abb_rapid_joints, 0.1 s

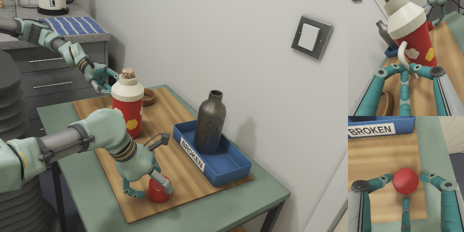R joints 106 100 -114 114 -131 65 -44, 411 -565 55, 52 -11 -85, -60 -76 -27, 69, tips 0 -42 146, 37 21 146, -37 21 146. L joints 66 20 -85 105 42 -25 129, 498 -178 107, 30 -91 -27, -95 -31 0, 5, tips 0 17 145, 8 -5 145, -2 -5 143. Torso joints 309. Base. Camera 83 -1006 622, 53 65 -54, 81 -57 11
T_ROB_R: MoveAbsJ [105.5,99.5,-113.7,114.3,-131.1,65.2,-43.5], vmax, fine, tool0;
T_ROB_R: g_MoveTo 69.2;
T_ROB_R: Set_thumb [0.0,-42.1,146.3];
T_ROB_R: Set_index [37.1,21.4,146.3];
T_ROB_R: Set_middle [-37.3,21.2,146.4];
T_ROB_L: MoveAbsJ [66.4,19.9,-85.1,104.7,42.2,-24.6,129.2], vmax, fine, tool0;
T_ROB_L: g_MoveTo 5.3;
T_ROB_L: Set_thumb [0.0,16.6,145.0];
T_ROB_L: Set_index [8.4,-5.1,144.7];
T_ROB_L: Set_middle [-2.2,-5.2,142.7];
Set_torso [309.0];
Set_base [0.0,0.0,0.0];

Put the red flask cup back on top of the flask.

T_ROB_R: MoveAbsJ [104.6,99.3,-115.1,114.0,-131.6,62.6,-41.7], vmax, fine, tool0;
T_ROB_R: g_MoveTo 61.7;
T_ROB_R: Set_thumb [0.0,-38.0,146.3];
T_ROB_R: Set_index [33.1,19.4,146.3];
T_ROB_R: Set_middle [-33.3,19.2,146.4];
T_ROB_L: MoveAbsJ [66.4,19.9,-85.1,104.7,42.1,-24.7,129.2], vmax, fine, tool0;
T_ROB_L: g_MoveTo 10.7;
T_ROB_L: Set_thumb [-3.0,-5.8,131.8];
T_ROB_L: Set_index [-1.6,17.2,131.9];
T_ROB_L: Set_middle [14.6,7.9,127.0];
Set_base [0.0,-0.1,0.0];
